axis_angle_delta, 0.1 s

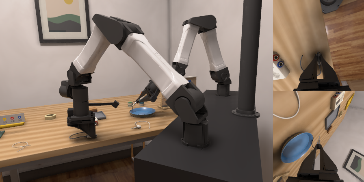R 432 -80 848, 85 -4 -53, 52 28 81, 12. L 473 218 773, 7 -1 -100, -66 75 -5, 12. Camera -47 777 1082, 49 -85 -18, -87 -49 -4

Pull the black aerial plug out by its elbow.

right position: 0.1 -2.2 -1.7; rotation: 0.12 0.93 -0.33 2.1; gripper: 0.2
left position: 0.2 -0.2 0.1; rotation: -0.59 -0.80 -0.06 0.4; gripper: 4.0
